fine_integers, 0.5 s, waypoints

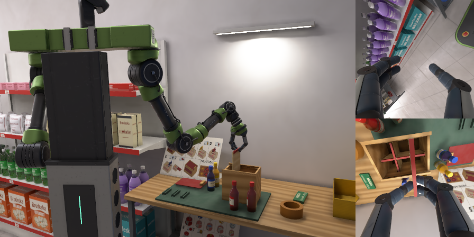R 411 -658 1045, 17 1 -99, 41 91 8, 0, tips 0 -9 145, 12 9 146, -12 8 147. L 256 246 968, 54 8 -84, -83 -12 -55, 59, tips 0 39 145, 12 -38 146, -12 -38 146. Base. Camera -1181 -481 1487, 98 10 -16, 9 -100 -3
41114,-65810,104523,6421,29065,673,50,0,-917,14464,1152,867,14648,-1151,819,14664,25622,24646,96793,-20132,17329,-5114,5924,0,3877,14525,1151,-3757,14641,-1151,-3757,14641,0,0,0

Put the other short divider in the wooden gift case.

41151,-65630,96828,5593,29269,775,0,0,283,13964,1151,-433,14048,-1151,-469,14074,25630,24648,96789,-20139,17332,-5116,5967,0,3868,14510,1151,-3793,14645,-1151,-3793,14645,-5,4,0
